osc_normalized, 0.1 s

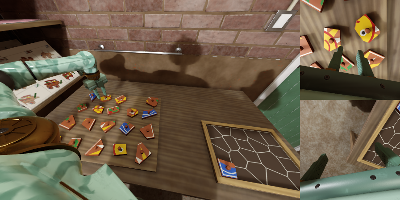R 402 -364 1000, 1 1 -100, 42 91 1, 110. L 377 576 898, 0 -1 -100, 100 3 0, 32. Base. Head 37 42. Camera 173 50 1286, 59 45 -67, 60 -80 0

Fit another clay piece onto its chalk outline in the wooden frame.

[0.000, 0.000, 0.000, 0.000, 0.000, 0.000, -1.00, -0.013, 0.150, 0.000, 0.004, 0.000, -0.060, 0.41, 0.000, 0.000, 0.000, 0.000, 0.000]
